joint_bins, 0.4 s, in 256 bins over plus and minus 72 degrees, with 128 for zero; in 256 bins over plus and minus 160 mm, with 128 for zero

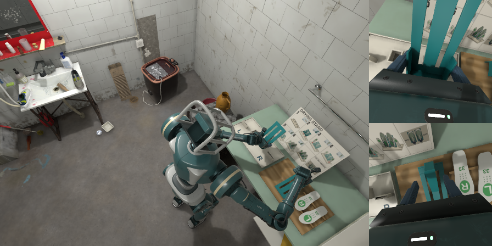R joints 32 60 -25 94 52 -77 29, 536 -452 968, 46 -11 -88, -22 -97 0, 62. L joints 45 -10 -57 70 -6 -68 50, 591 -125 942, 77 -16 -62, -21 -98 -1, 94. Torso joints 449. Base. Camera -345 -361 2292, 35 44 -83, 78 -63 0

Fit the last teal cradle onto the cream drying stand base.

128 123 125 119 124 134 124 145 126 129 128 126 127 133 129 195 128 128 128 128
